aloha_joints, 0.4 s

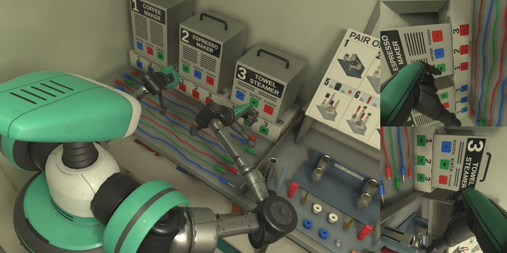R joints 74 39 -68 116 18 -99 13, 544 -166 203, 36 -70 -62, 89 46 -1, 72, tips 15 -12 123, 15 105 124, 6 44 75, -10 40 66, -21 39 60. L joints 34 17 -21 115 -15 -91 -26, 562 252 174, 30 73 -61, -92 38 0, 72, tips 15 12 123, 15 -106 124, 6 -43 74, -10 -41 66, -21 -39 60. Torso joints 291. Base. Camera -198 -473 983, 56 43 -71, 64 -77 4
[0.588, 0.301, -0.365, 2.004, -0.253, -1.587, -0.449, 0.75, 0.015, 0.012, 0.123, 0.015, -0.106, 0.124, 0.006, -0.043, 0.074, -0.010, -0.041, 0.066, -0.021, -0.039, 0.060, 1.287, 0.674, -1.180, 2.026, 0.312, -1.724, 0.220, 0.75, 0.015, -0.012, 0.123, 0.015, 0.105, 0.124, 0.006, 0.044, 0.075, -0.010, 0.040, 0.066, -0.021, 0.039, 0.060, 0.291, 0.000, 0.000, 0.000]

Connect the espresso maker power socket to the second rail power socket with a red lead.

[0.582, 0.305, -0.366, 2.025, -0.256, -1.596, -0.449, 0.75, 0.015, 0.012, 0.123, 0.016, -0.106, 0.124, 0.006, -0.043, 0.075, -0.010, -0.041, 0.066, -0.021, -0.039, 0.059, 1.286, 0.683, -1.177, 2.048, 0.313, -1.735, 0.225, 0.75, 0.015, -0.012, 0.123, 0.016, 0.106, 0.124, 0.006, 0.044, 0.075, -0.010, 0.040, 0.066, -0.021, 0.039, 0.060, 0.291, 0.030, 0.002, 0.037]
